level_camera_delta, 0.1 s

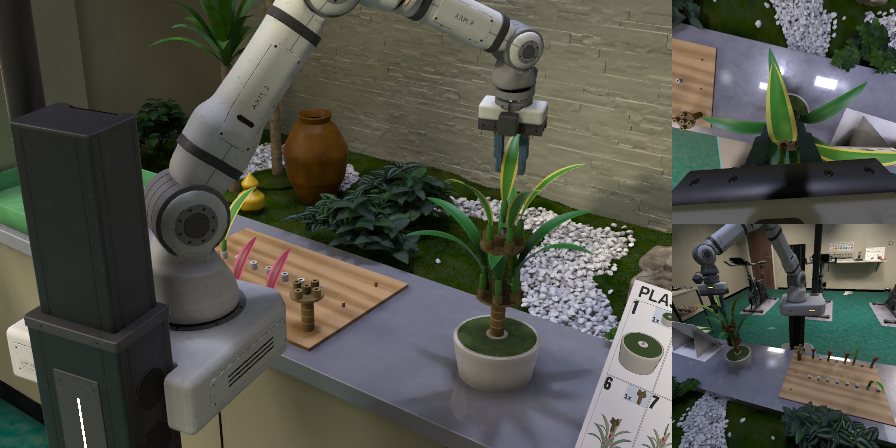R 298 605 1583, 3 99 10, 93 1 -37, 29. Base. Camera 999, -1 41 91, 100 2 0

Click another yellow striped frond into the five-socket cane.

R503503497500500500471 B500500500
